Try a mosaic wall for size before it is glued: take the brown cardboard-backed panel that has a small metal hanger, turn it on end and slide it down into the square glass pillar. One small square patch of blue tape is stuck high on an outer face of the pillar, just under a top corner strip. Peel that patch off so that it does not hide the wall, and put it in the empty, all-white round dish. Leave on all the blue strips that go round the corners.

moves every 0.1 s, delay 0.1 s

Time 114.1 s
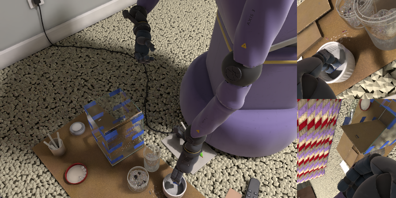C549 R501625412550474417469584455017t517524606i526556607m507556607e530588513 L537715354529590532548457576083t517531591i526386591m507386591e558594359

L504498506
L504498505
L502498503
hold
Lm500501500
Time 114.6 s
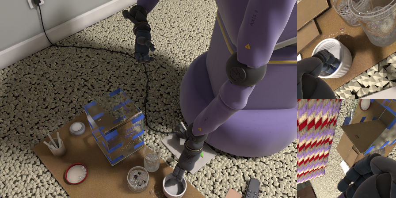C549 R501625412550474417469583455017t517524606i526556607m507556607e530588513 L538715356529590533548457576083t517531591i526387592m507387592e560594358

L500498501501500500500
hold
hold
hold
L500499499
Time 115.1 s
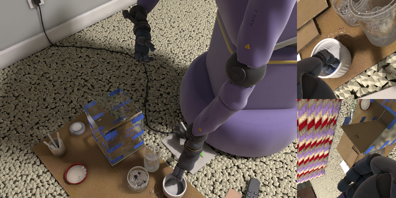C549 R501625412550474417469583455017t517524606i526556607m507556607e530588513 L538715356529589534548456576083t517531591i526387592m507387592e560594358

hold
L499498499499500500500
L499498499
L499498498
L499498497
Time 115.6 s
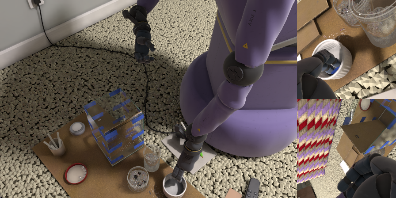C549 R501625412550474417469583455017t517524606i526556607m507556607e530588513 L538715355529590533548456576083t517531591i526387592m507387592e559594359

L498498496
L498497497499500501500
L498497498
L500498499i500499500
hold
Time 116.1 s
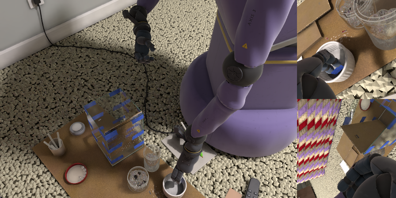C549 R501625412550474417469583455017t517524606i526556607m507556607e530588513 L537715354529590532549457576083t517531591i526387592m507387592e558594358

hold
hold
hold
L500492500
L500484500
L502481499
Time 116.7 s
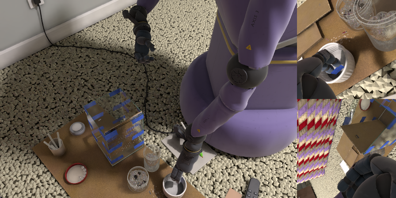C549 R501625412550474417469584455017t517524606i526556607m507556607e530588513 L536714354529590532549457576083t517531591i526387592m507387592e560594356

L501481501
L500482500
L500479500501499500500e512490478
L499469501503499500500
L498462503505499501500
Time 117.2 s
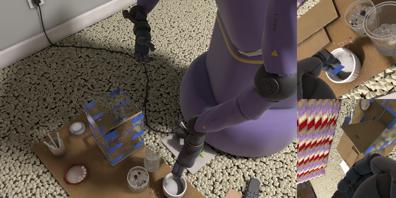C549 R501625412550474417469584455017t517524606i526556607m507556607e530588513 L536704354528590533548457576083t517531591i526387592m507387592e572589343

L496465505510497503500
L494470506515495505500
L493473506517494505500i500500501
L493473507516495505500
L493474507516495505500
